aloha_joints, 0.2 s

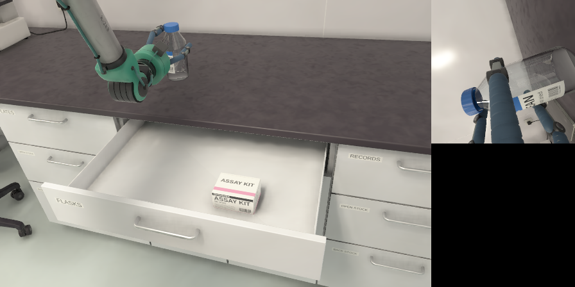R joints -46 37 45 77 0 -68 69, 701 700 952, 69 72 0, 26 -25 -93, 92. Torso joints 146. Camera 353 -366 1358, 32 74 -59, 89 -45 -8
[-0.807, 0.645, 0.780, 1.340, -0.001, -1.194, 1.200, 0.72, 0.146]

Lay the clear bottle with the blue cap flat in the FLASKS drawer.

[-0.803, 0.602, 0.783, 1.390, 0.000, -1.142, 1.193, 0.67, 0.146]
